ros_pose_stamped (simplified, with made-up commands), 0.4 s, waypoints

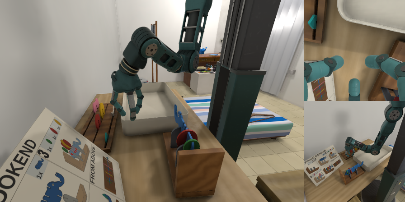R 344 256 157, -2 -2 -100, -99 10 2, 38, tips 0 -27 152, 24 14 153, -23 13 153. Base. Camera 230 681 404, 8 -90 -42, -100 -7 -2
pose: {position: {x: 0.3441, y: 0.2564, z: 0.1572}, orientation: {x: 0.671, y: -0.741, z: 0.000, w: 0.014}}
gripper: {position: 0.0376}
thumb: {thumb_x: 0.0000, thumb_y: -0.0272, thumb_z: 0.1522}
index: {index_x: 0.0236, index_y: 0.0136, index_z: 0.1527}
middle: {middle_x: -0.0233, middle_y: 0.0134, middle_z: 0.1528}
base: {forward: 0.0000, left: 0.0000, turn_left: 0.000}

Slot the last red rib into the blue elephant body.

pose: {position: {x: 0.4709, y: 0.1908, z: 0.1348}, orientation: {x: 0.471, y: -0.882, z: 0.001, w: 0.004}}
gripper: {position: 0.0381}
index: {index_x: 0.0236, index_y: 0.0138, index_z: 0.1527}
base: {forward: -0.0001, left: 0.0000, turn_left: 0.000}
